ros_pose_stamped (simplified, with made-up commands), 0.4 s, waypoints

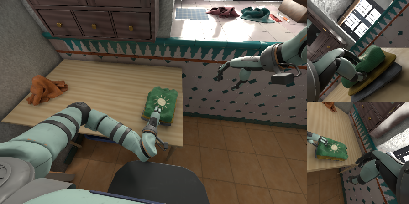R 437 -198 1090, 0 1 -100, 76 65 0, 41, tips 13 12 104, 17 66 105, 3 66 105. L 408 34 857, 64 -5 -76, -76 5 -65, 33, tips 13 -17 104, 18 -62 105, 4 -62 106. Base. Head 8 48. Camera 129 10 1369, 57 9 -82, 14 -99 -2
right_pose: {position: {x: 0.4365, y: -0.1984, z: 1.0902}, orientation: {x: -0.421, y: -0.907, z: -0.003, w: 0.003}}
right_gripper: {position: 0.0408}
right_thumb: {thumb_x: 0.0127, thumb_y: 0.0125, thumb_z: 0.1043}
right_index: {index_x: 0.0173, index_y: 0.0657, index_z: 0.1048}
right_middle: {middle_x: 0.0032, middle_y: 0.0659, middle_z: 0.1048}
left_pose: {position: {x: 0.4079, y: 0.0339, z: 0.8565}, orientation: {x: -0.640, y: 0.687, z: -0.251, w: 0.234}}
left_gripper: {position: 0.0326}
left_thumb: {thumb_x: 0.0130, thumb_y: -0.0165, thumb_z: 0.1041}
left_index: {index_x: 0.0179, index_y: -0.0617, index_z: 0.1055}
left_middle: {middle_x: 0.0038, middle_y: -0.0618, middle_z: 0.1056}
base: {forward: 0.0000, left: 0.0000, turn_left: 0.000}
head: {pan: 0.138, tilt: 0.839}

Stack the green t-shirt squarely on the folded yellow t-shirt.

right_pose: {position: {x: 0.4364, y: -0.1985, z: 1.0904}, orientation: {x: -0.421, y: -0.907, z: -0.003, w: 0.004}}
right_gripper: {position: 0.0412}
right_thumb: {thumb_x: 0.0128, thumb_y: 0.0126, thumb_z: 0.1043}
right_index: {index_x: 0.0172, index_y: 0.0658, index_z: 0.1047}
right_middle: {middle_x: 0.0032, middle_y: 0.0662, middle_z: 0.1050}
left_pose: {position: {x: 0.4056, y: 0.0338, z: 0.8596}, orientation: {x: -0.640, y: 0.687, z: -0.251, w: 0.234}}
left_gripper: {position: 0.0331}
left_thumb: {thumb_x: 0.0129, thumb_y: -0.0166, thumb_z: 0.1043}
left_middle: {middle_x: 0.0038, middle_y: -0.0617, middle_z: 0.1056}
base: {forward: 0.0001, left: 0.0000, turn_left: 0.000}
